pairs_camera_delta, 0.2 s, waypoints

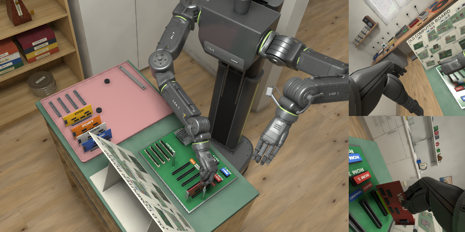R 104 234 1240, -30 89 36, 69 46 -56, 0, tips 13 35 103, 20 43 105, 6 43 105, -9 35 47, -18 35 42. L 269 95 1047, -4 62 78, 61 -60 52, 81, tips 13 10 103, 18 -89 104, 3 -90 105, -11 -90 102, -24 -88 86. Base. Camera 1202, 4 -63 -78

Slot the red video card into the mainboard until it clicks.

R: position x=-1 y=+3 z=+4 rotation rx=-1.0 ry=+0.2 rz=-0.7 thumb thumb_x=+7 thumb_y=+37 thumb_z=-26 index index_x=-7 index_y=-22 index_z=-13 middle middle_x=-3 middle_y=-21 middle_z=-15 ring ring_x=+0 ring_y=+0 ring_z=+0 little little_x=+0 little_y=+0 little_z=+0 | L: position x=+0 y=+0 z=+0 rotation rx=-0.1 ry=+0.0 rz=+0.0 | base forward=+0 left=+0 turn_left=+0.0
